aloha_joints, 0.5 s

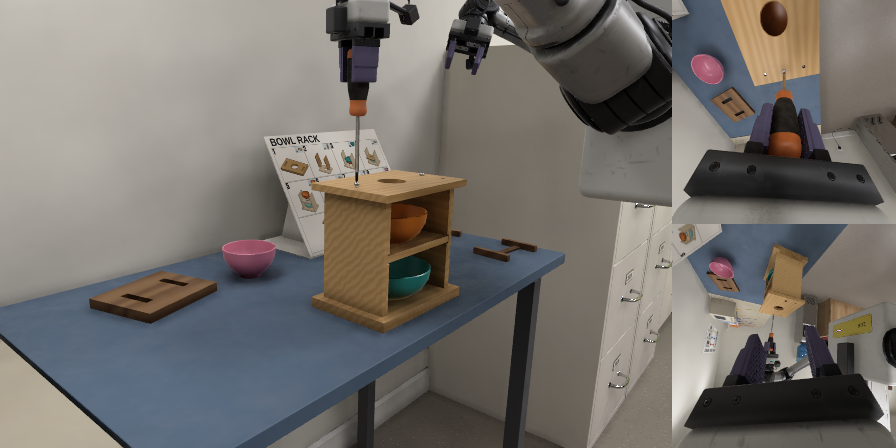R joints 98 65 -71 102 -45 90 110, 452 -285 436, -11 67 -74, -90 -38 -21, 50. L joints 142 45 -123 120 124 -81 123, 404 209 394, 0 0 -100, -88 48 0, 29. Torso joints 332. Base. Camera -71 915 368, 57 -79 -24, -81 -59 1
[2.482, 0.789, -2.149, 2.096, 2.164, -1.406, 2.138, 0.31, 1.702, 1.135, -1.240, 1.773, -0.791, 1.571, 1.915, 0.53, 0.332, 0.000, 0.000, 0.000]

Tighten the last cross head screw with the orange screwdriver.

[2.405, 0.817, -2.072, 2.108, 2.119, -1.439, 1.674, 0.00, 1.702, 1.136, -1.240, 1.773, -0.790, 1.572, 1.915, 0.53, 0.332, 0.000, 0.000, 0.000]
